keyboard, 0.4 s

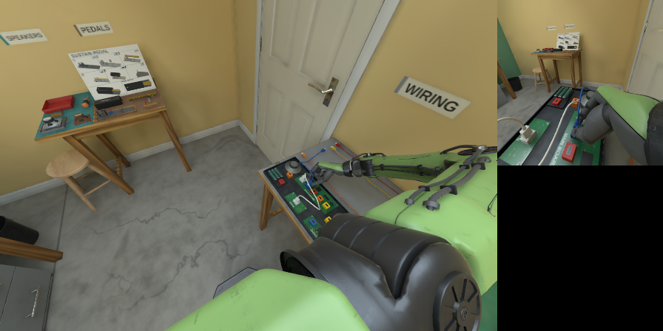R 277 611 397, -51 81 -28, -51 -2 86, 2, tips 16 36 124, 16 60 126, 7 45 63, -10 43 56. Base. Head -29 52. Camera 657, 0 78 62, 100 0 0

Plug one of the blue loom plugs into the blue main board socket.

> d1 r6 w2 q1 x2
